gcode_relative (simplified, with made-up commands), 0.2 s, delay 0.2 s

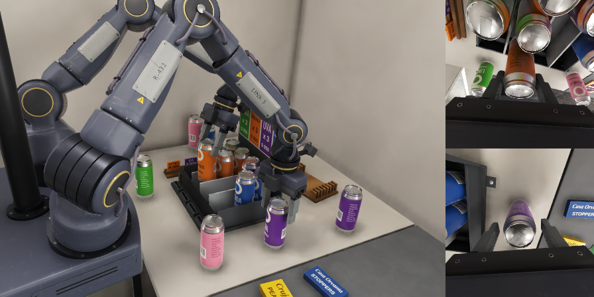R 483 -247 931, 0 0 -100, 12 -99 0, 73. L 449 27 992, -42 -5 -91, 10 -99 0, 52. Base. Camera -62 -770 1467, 52 73 -45, 83 -56 4

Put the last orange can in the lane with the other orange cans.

T2 G91 G1 X0.3 Y0.3 Z-15.1 A0.0 B0.0 C0.0 S46.3
